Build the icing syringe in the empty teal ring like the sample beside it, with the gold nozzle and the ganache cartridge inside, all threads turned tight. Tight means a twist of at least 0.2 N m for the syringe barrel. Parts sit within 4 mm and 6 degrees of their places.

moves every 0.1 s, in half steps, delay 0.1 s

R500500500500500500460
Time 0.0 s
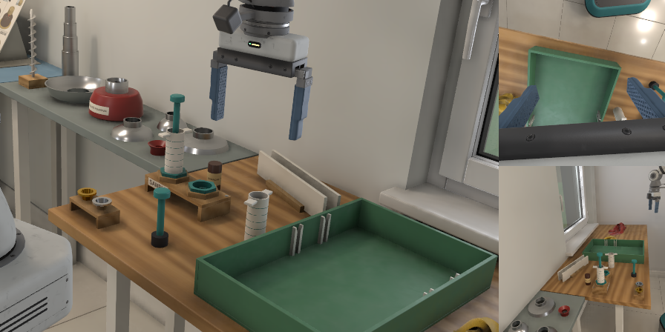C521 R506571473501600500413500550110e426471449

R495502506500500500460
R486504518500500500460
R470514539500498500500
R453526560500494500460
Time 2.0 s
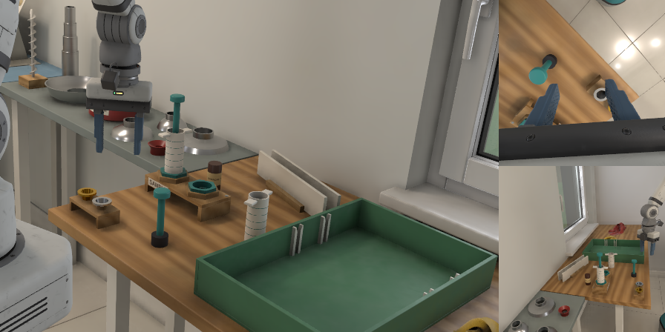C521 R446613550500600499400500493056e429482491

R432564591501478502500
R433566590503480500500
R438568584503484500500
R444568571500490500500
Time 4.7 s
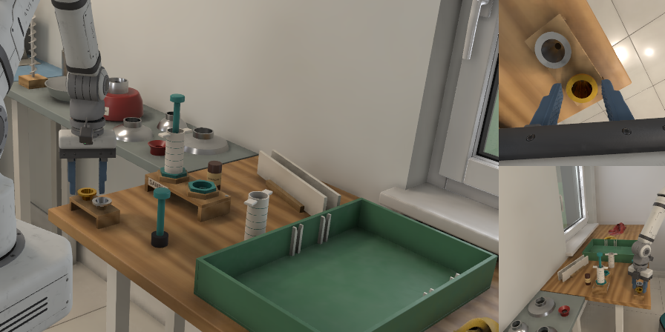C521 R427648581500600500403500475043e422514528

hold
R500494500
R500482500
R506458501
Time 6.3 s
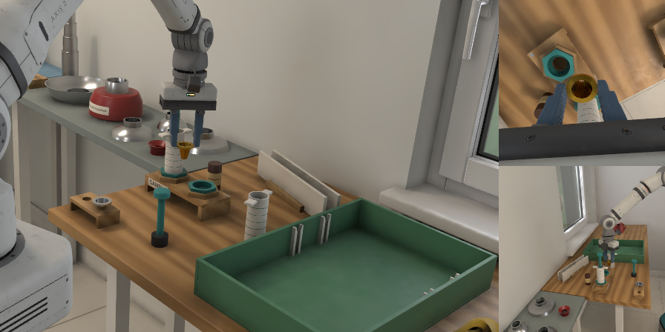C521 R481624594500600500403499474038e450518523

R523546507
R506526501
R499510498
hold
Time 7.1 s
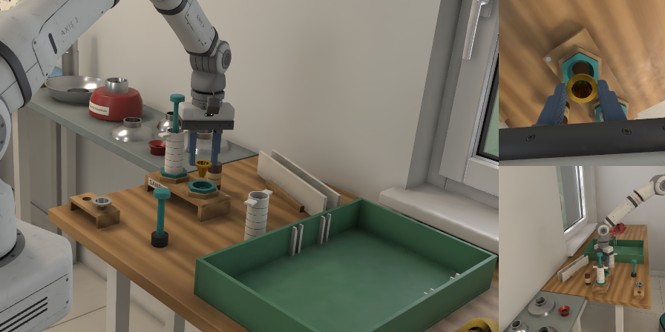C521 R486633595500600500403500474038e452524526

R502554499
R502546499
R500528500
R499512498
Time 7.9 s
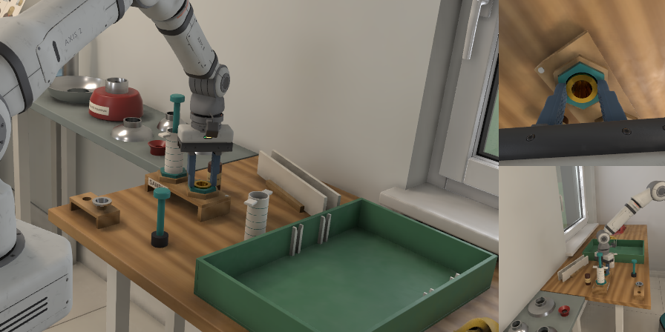C521 R487644595500600500403500475038e454530528

hold
hold
hold
hold
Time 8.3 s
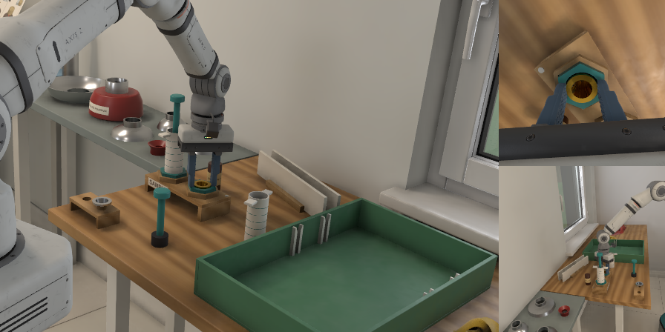C521 R487644595500600501403500475040e454530528

hold
R500498500500500500504
R501488502
R502474509500496500500
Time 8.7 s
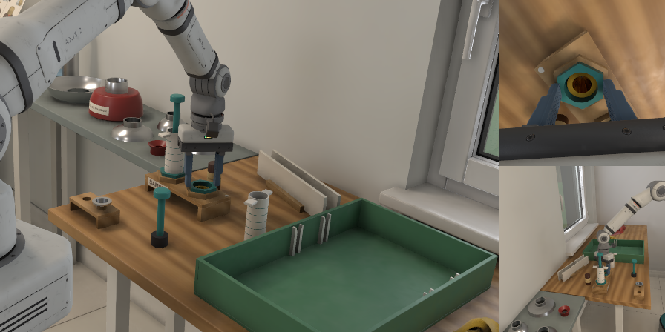C521 R487644595500600501403500475052e454530528

R506458533503478500500
R512452561507460502500
R518458588508444504500
R520468601506438505500
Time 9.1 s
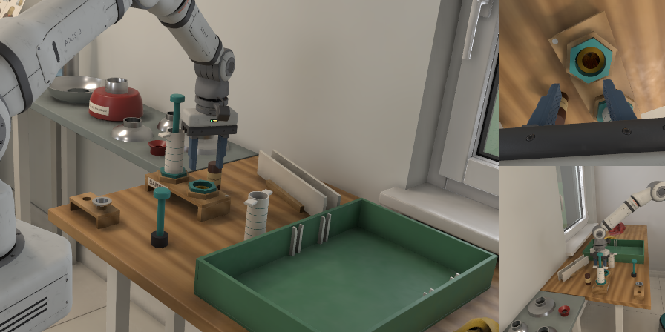C521 R489635606498600504413500451052e454534530

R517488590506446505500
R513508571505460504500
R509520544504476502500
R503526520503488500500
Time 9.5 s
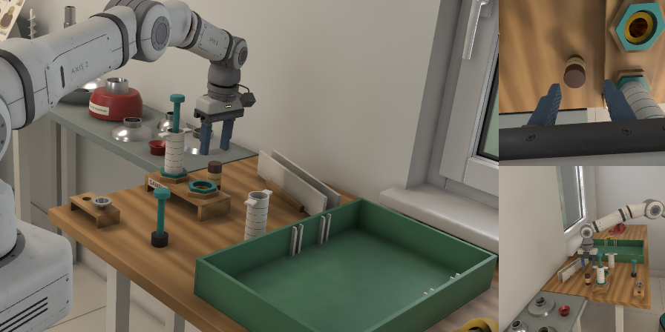C521 R492635621494600506432500427052e456559536

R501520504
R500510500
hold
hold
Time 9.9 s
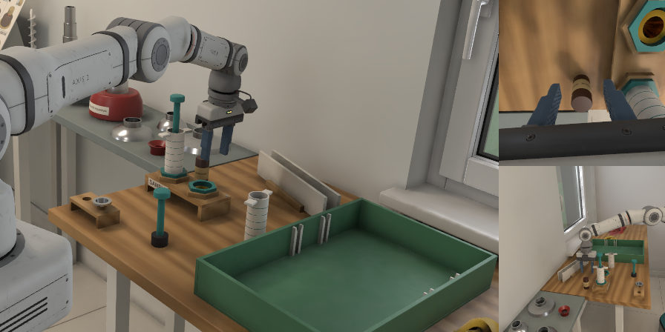C521 R492637622494600506433500426052e456562536

R500496500
R500480500
R500462500500502500500
R499434498501506502500
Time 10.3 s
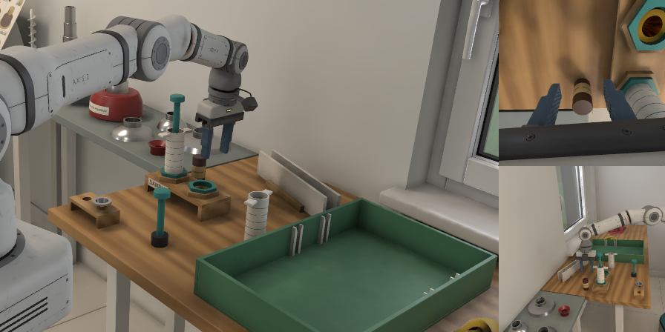C521 R492634622494600506432500426052e456560536

R499410498501512502500
R496386498501520502500
R493376498501526502500
R489368499501530502500
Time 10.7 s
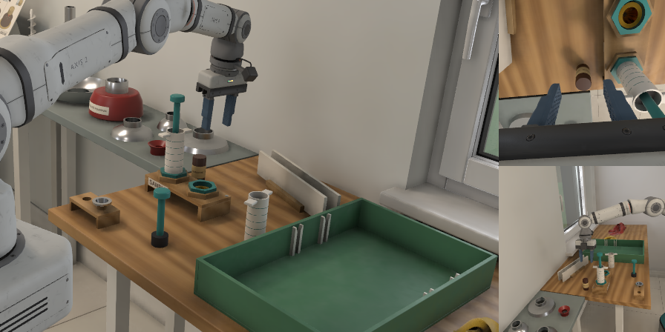C521 R491612622494599508424501436052e455545534

R485370497501532502500
R480372498501532502500
R478380497501532502500
R476402501501526502500
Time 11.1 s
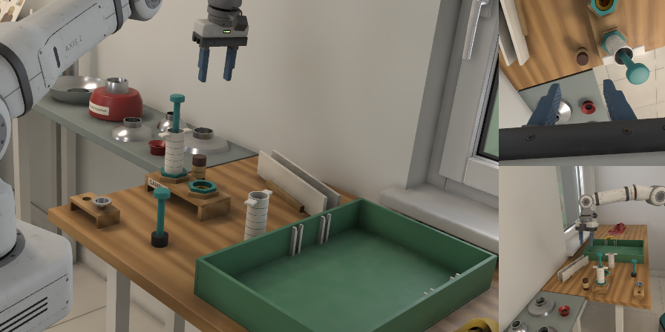C521 R488589621495599511412500452052e453536531

R475436507501520502500
R478490514500518500500
R484542522500518500500
R492586526501522502500
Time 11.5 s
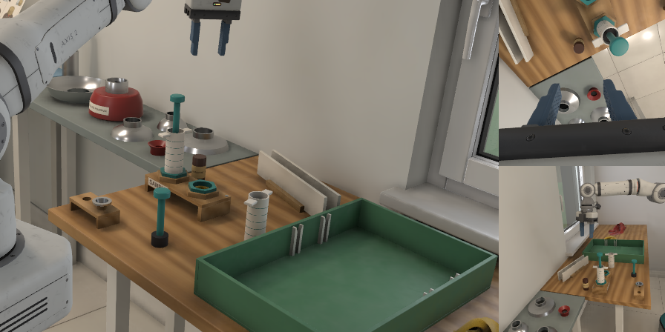C521 R483582624496599512405500468052e449534532

R500612526503528500500
R504624522503532500500
R503628520503532500500
R505630516503532500500
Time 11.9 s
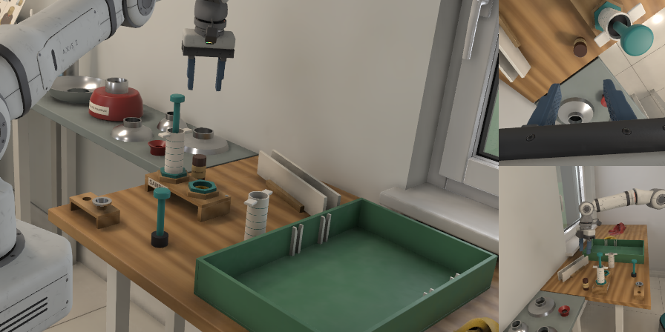C521 R483606629498599514401500489052e449542535

R505628513503530500500
R505624509503524500500
R502618506502518499500
R501598502
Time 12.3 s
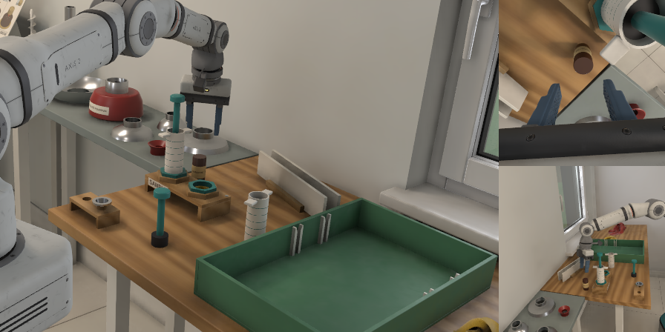C521 R484633631501599515400499507052e450555538

R500574500502504499500
R500552500
R500538500
R500520500
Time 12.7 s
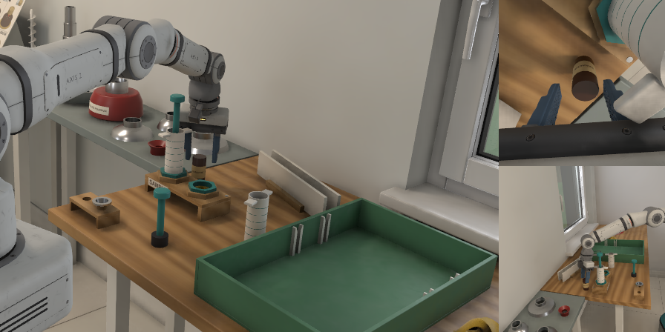C521 R484645631501599516400500509052e450563539

hold
hold
hold
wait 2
R497498502498500501500
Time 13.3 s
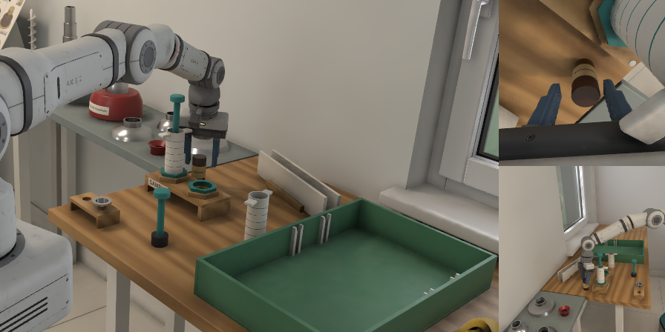C521 R484646631501599516400500509052e450564539

R492498503
R492500503
hold
hold
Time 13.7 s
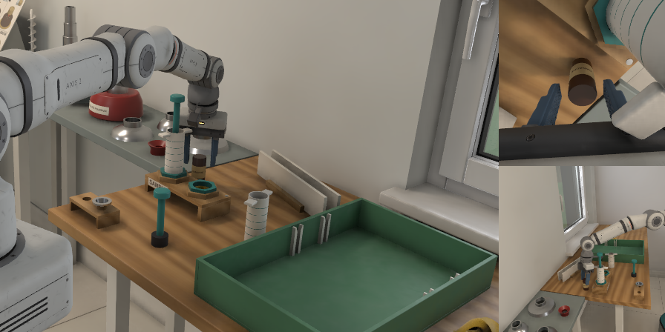C521 R483646632501599515400499509052e450566539

hold
R500500500500500500477
hold
hold
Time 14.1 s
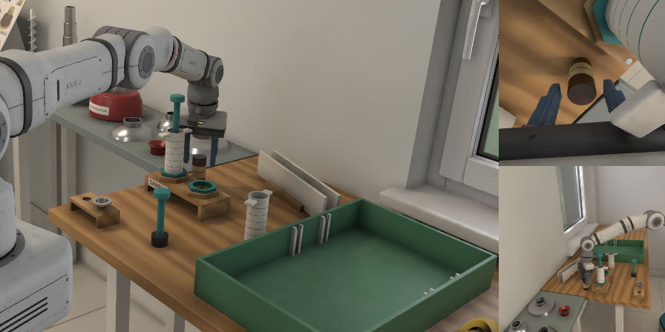C521 R483646632501599515400499509048e450566539

hold
hold
hold
R500492500
R500482500
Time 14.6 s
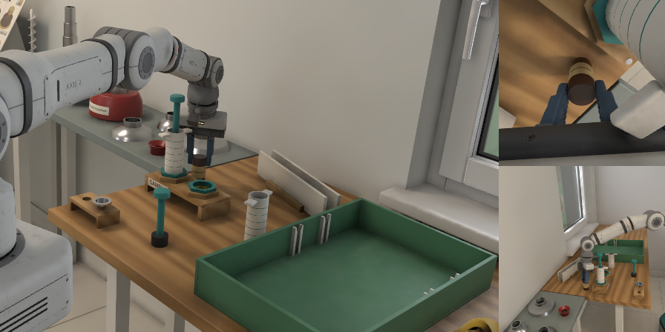C521 R483646632501599515400499509032e450566539

R503460498
R512438493
R530418484
R551412471
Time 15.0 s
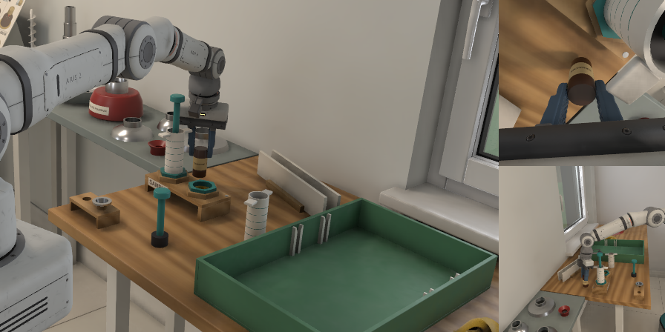C521 R484639632501599516400500509032e450561539

R561416455
R563430441
R548448425
R527470411
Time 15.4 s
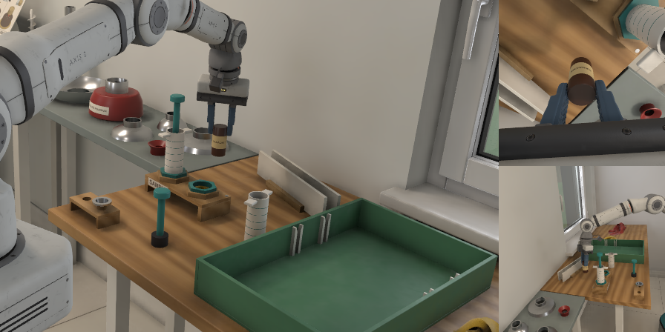C521 R496622623501599516400499509032e455544533

R495490402
R463508404
R444524419
R440532440
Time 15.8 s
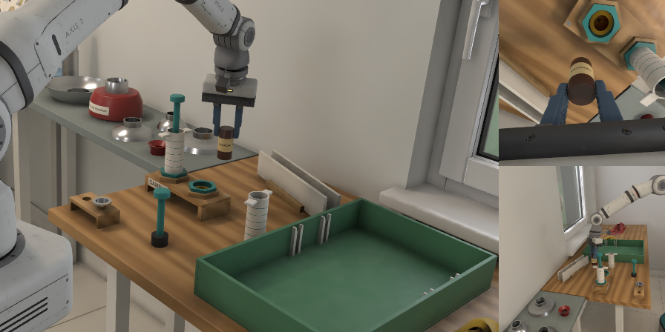C521 R496619605501599516400500509032e455521522

R455534464
R475530484
R492522496
R500510500500500500500
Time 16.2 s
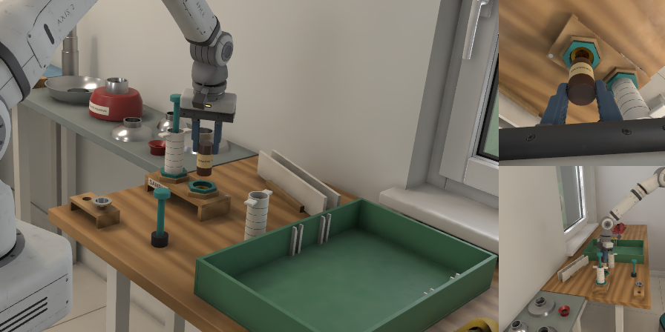C521 R487626596501599515400500509032e451514520

R500502500
hold
hold
R500508500
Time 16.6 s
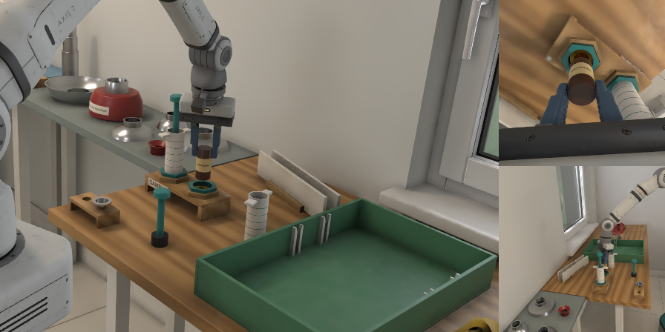C521 R487628596501599515400500509032e452515520

R500518500
R501528502
R501530502
R502524499
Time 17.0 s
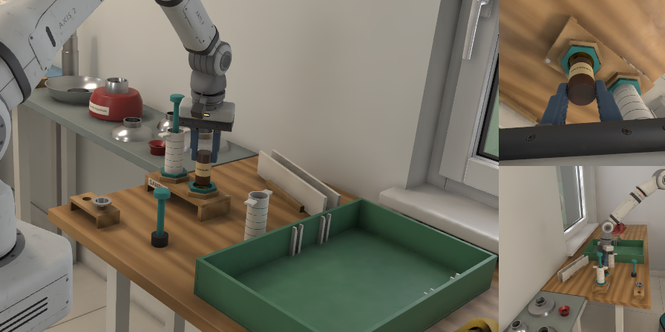C521 R487632596501599515400500509032e452518522

R500514497
hold
hold
R500502500500500500513
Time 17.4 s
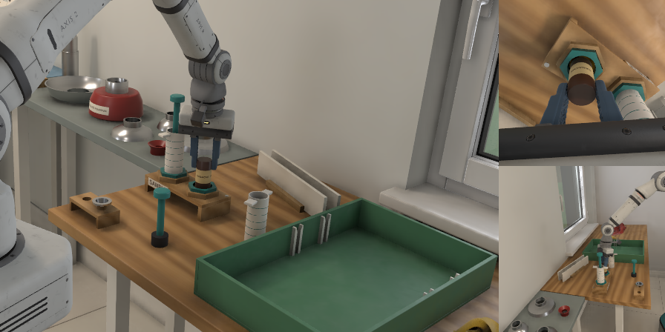C521 R487634596501599516400500509032e453519522

hold
hold
hold
R500492500
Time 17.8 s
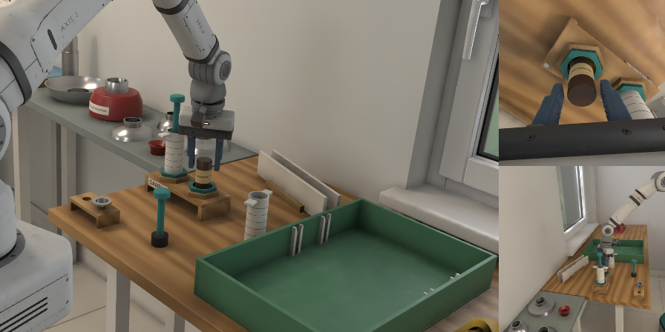C521 R487635596501599516400500509045e453519523

R500480500
R502462496500500500513
R505442491500502500500
R522436473496510501500
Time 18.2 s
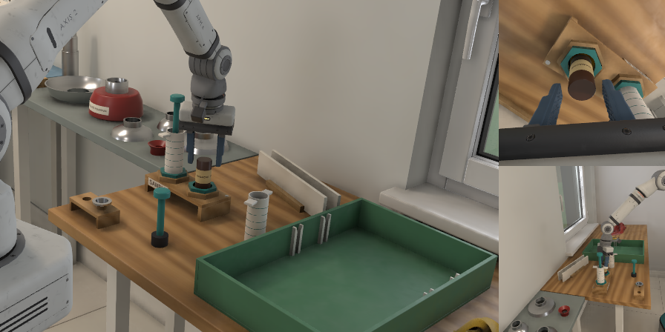C521 R487631596501599516400500509054e452517521

R544442446493522501500
R563460421490532503500
R573474408490538503500
R575492404488540504500
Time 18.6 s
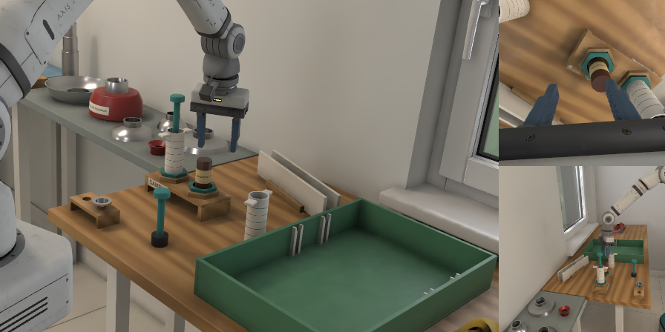C521 R497619583502599510403499526058e456508512

R576504403488540504500
R568524411488534504500
R556540429491528502500
R536548452494518502500
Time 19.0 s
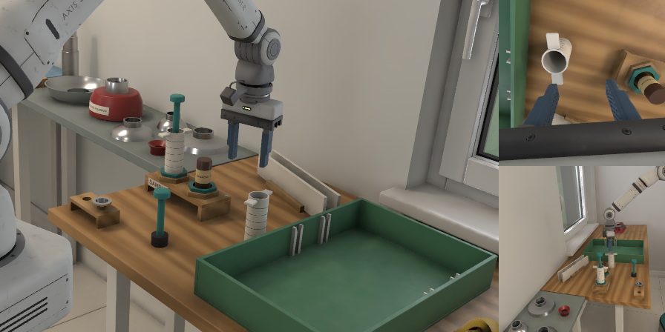C521 R511620566501600503412499548058e462507506

R517540476
R505526494
hold
hold
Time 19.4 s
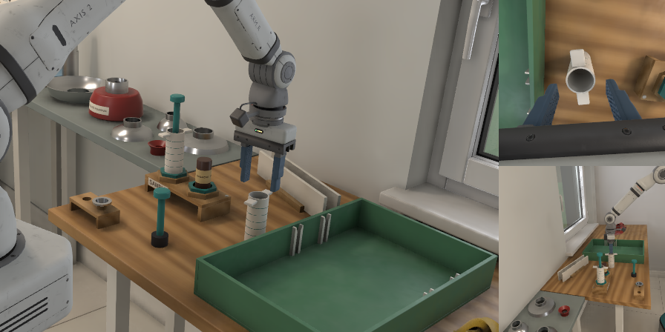C521 R515628560500600501417500555058e467511506

hold
hold
R500508500
R499516498
R500530497
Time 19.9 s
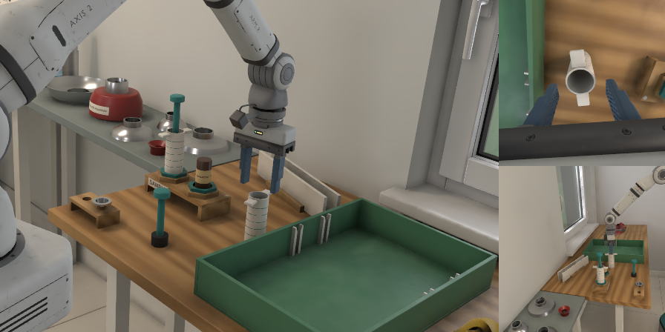C521 R515629560500600501417500555058e468511507

R500536497
R500532497
R502520499
hold
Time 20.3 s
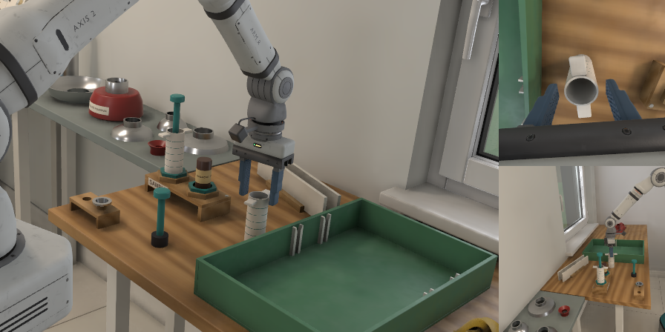C521 R516636560500600501417500555058e469515508

R500502500
hold
hold
hold
R500500500500500500474
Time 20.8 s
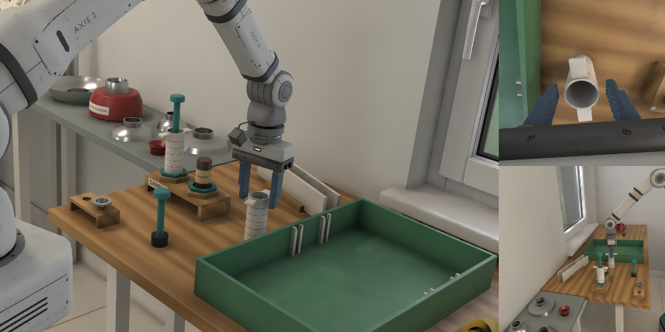C521 R516637560500600501417500555058e470516508

hold
hold
hold
hold
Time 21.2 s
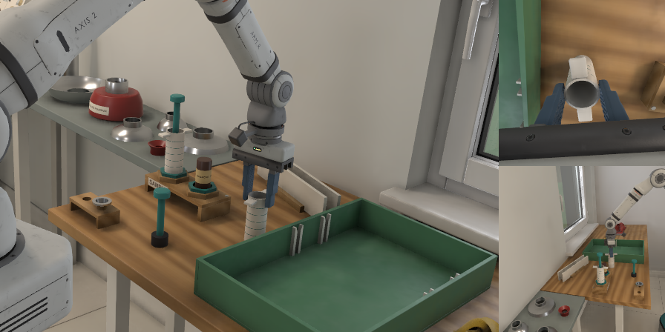C521 R516637560500600501417500555040e470516509

hold
R499498498
R499488498500500500490
R498472501500496500500
R493448508500476500500
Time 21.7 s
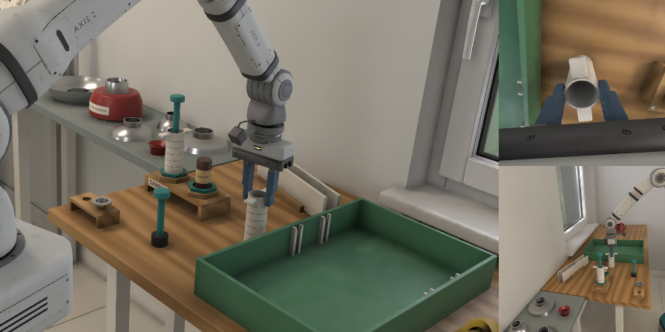C521 R515635559500600501416500555040e469515508

R489432516500450500500
R483430524500422500500
R478440527500406500500
R473450531500398500500
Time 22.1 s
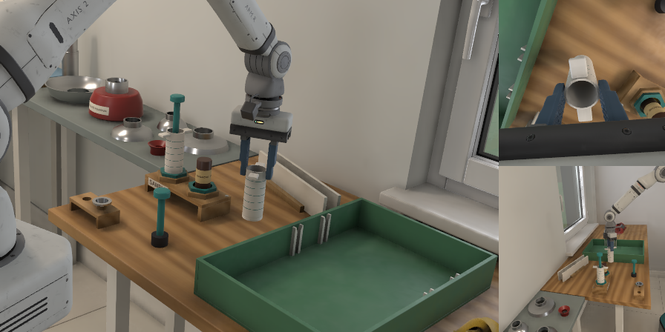C521 R512621564500600501400500508040e464508506

R473452534500396500500
R471456535500396500500
R471458535500396500500
R470460539500396500500
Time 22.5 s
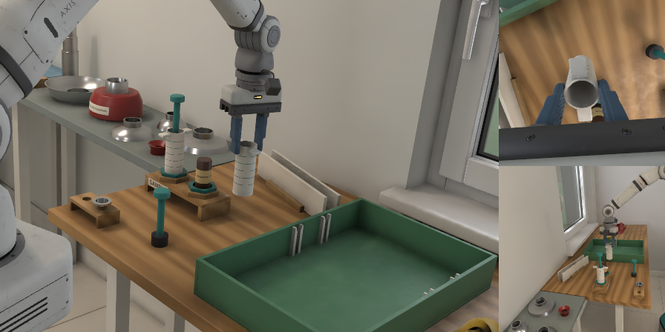C521 R507613570500600501416501446040e460506507

R468462540500396500500
R468466540500396500500
R467468539500396500500
R466468541500396500500
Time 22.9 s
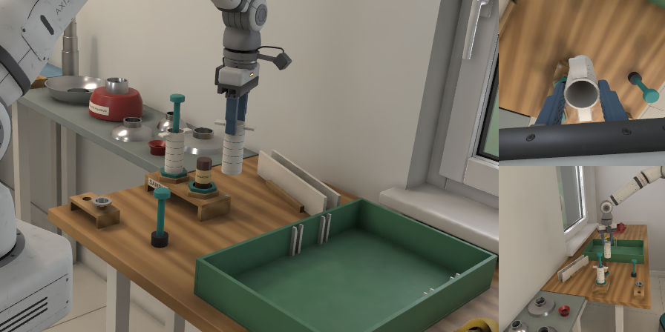C521 R501605578500600500475500403040e455504509

R465470543500396500500
R463476547501396502500
R461482548501400502500
R461496548500416500500
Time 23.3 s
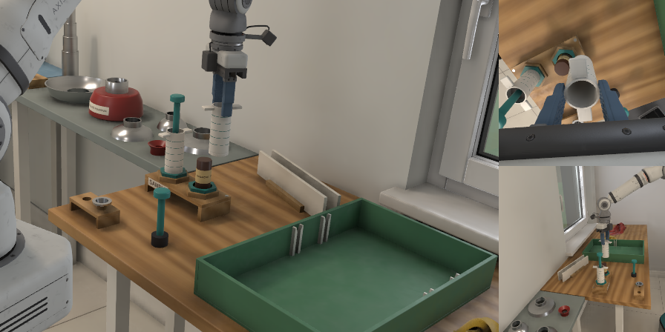C521 R492599589500600501555501416040e450506513

R463510544500438500500
R475522527500464500500
R490526510
R500516500
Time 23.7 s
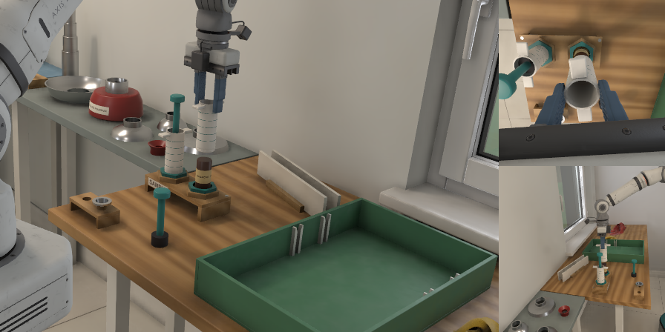C521 R487603595500600500577500437040e448510518

R500506500500500500500
R500500500
hold
hold
R500506500
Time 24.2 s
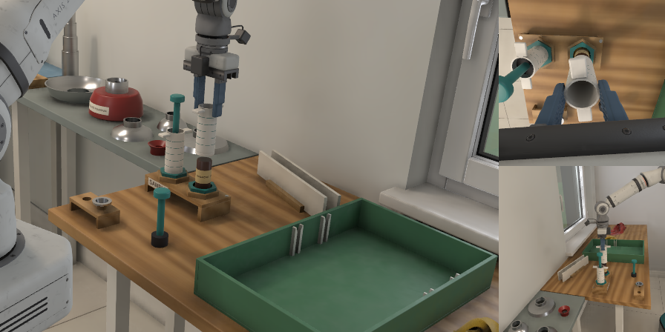C521 R487604595500600500577500437040e449510518

R499514498
R499518498
R499514498
R500512500
